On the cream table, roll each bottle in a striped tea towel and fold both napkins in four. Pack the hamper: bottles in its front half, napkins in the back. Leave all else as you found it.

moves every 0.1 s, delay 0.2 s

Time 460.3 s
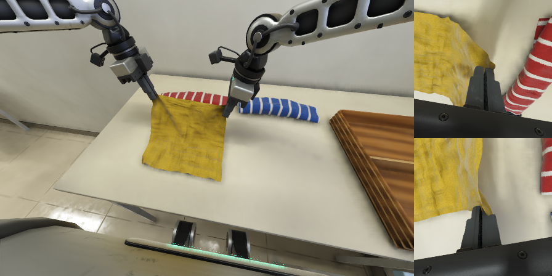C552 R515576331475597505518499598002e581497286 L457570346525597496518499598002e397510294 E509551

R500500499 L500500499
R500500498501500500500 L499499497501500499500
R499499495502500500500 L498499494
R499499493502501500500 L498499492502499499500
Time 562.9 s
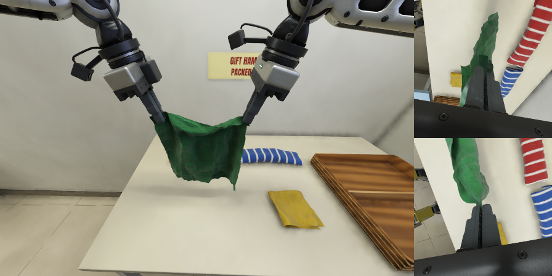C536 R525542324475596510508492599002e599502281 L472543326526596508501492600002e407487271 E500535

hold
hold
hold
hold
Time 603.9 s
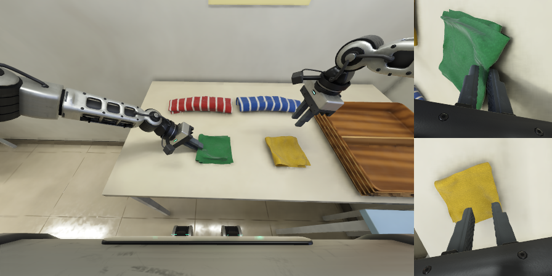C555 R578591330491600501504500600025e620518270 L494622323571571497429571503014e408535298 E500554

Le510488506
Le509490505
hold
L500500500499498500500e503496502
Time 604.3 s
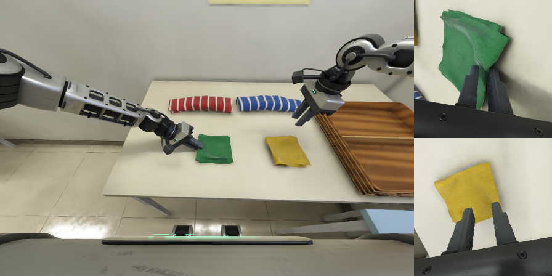C555 R578590330491600501504500600025e620518270 L494622323571571497429571503014e412530300 E500554

L500500500498495500500
L499500501497492500500
L499499501495489500500
L500499501494487500500
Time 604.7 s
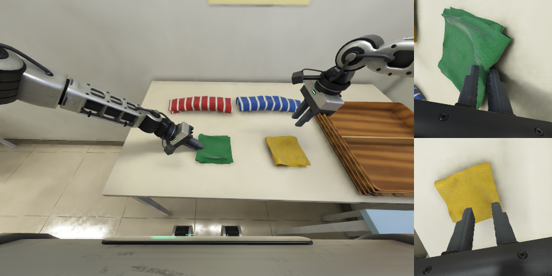C555 R578590330491600501504500600025e620518270 L494622323571571500429571496014e412529301 E500554

L500499502494487501500
L500500502494486501500
L499500501495486500500
L499500501495486500500
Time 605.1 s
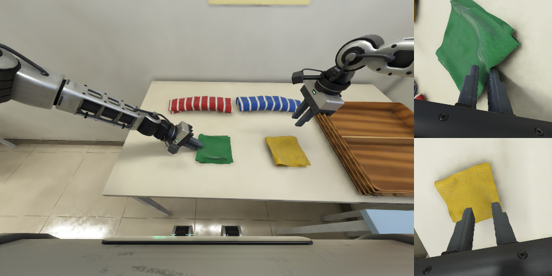C555 R578590330491600501504500600025e620518270 L494622324569572508432569475014e412528300 E500554

L499499501494486500500
L499499502494486500500
L499500501494486500500
L499500501494486500500
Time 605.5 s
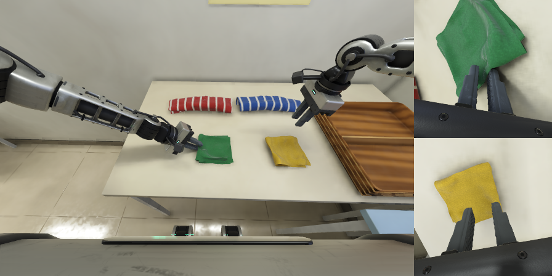C555 R578590330491600501504500600025e620518270 L493621325566573517439566455014e410528299 E500554

L499500501494486500500
L499500501494486501500
L499500501494486501500
L499499502495486500500
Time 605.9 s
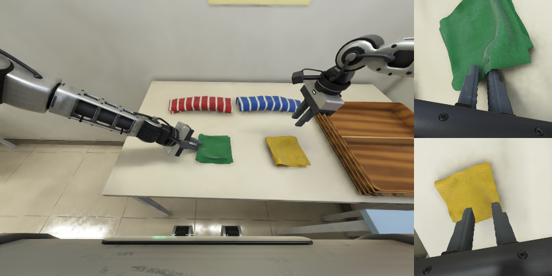C555 R578590330491600501504500600025e620518270 L493621325561575524451560437014e410529299 E500554

L499500501495486500500
L498500501494485500500
L498500501494485500500
L498500500494486501500
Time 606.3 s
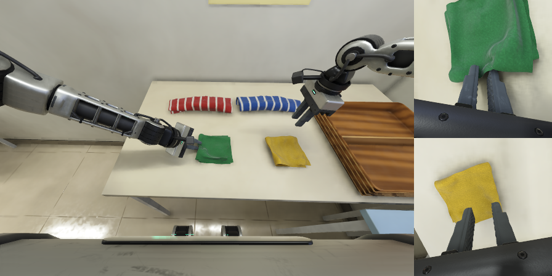C555 R578590330491600501504500600025e620518270 L492621326555578530466554423014e409530299 E500554

L499500501494486501500
L499500501494486500500e499507499
L498500500494486500500
L498500500495486500500
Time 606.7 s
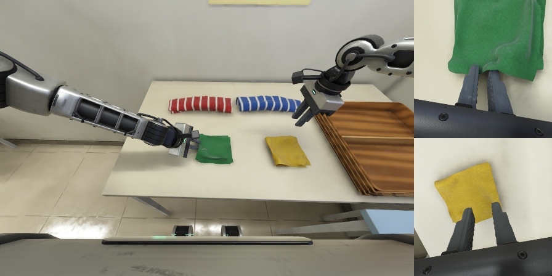C555 R578591330491600501504500600025e620518270 L492622326548581534484546413014e410532299 E500554

L499500501495486500500
L498500501494486500500
L498500500494486500500
L499500500494486501500
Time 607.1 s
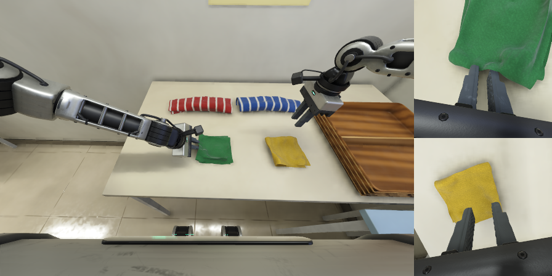C555 R578591330491600501504500600025e620518270 L491622326540584536504538408014e410534299 E500554

L499500500494486501500
L498500500494486500500
L498500500494486500500
L498500500495486500500
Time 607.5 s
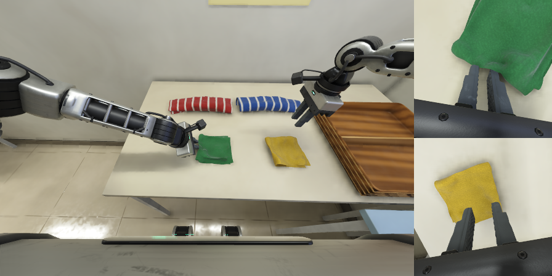C555 R578591330491600501504500600025e620518270 L490622326531588536524530408014e412536300 E500554

L498500500495486500500e507501503
L499499500494486500500
L499499500494486501500
L498500499494486501500
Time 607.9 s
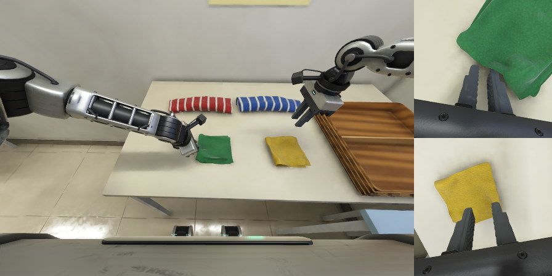C555 R578591330491600501504500600025e620518270 L489621326523591534544522413014e414536301 E500554

L498500499494486500500
L498500499494486500500
L498499499495486501500
L498499499495486501500
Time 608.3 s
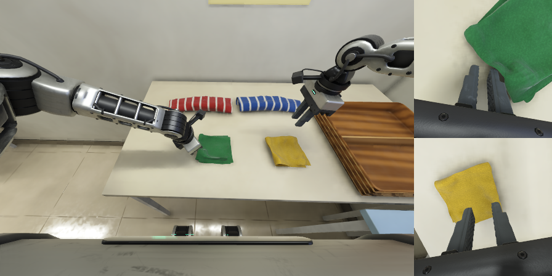C555 R578590330491600501504500600025e620518270 L488621326516594530561515422014e416537302 E500554

L498500499494486500500
L498500499494486500500
L499499499494486501500e507498503
L499498499495486501500
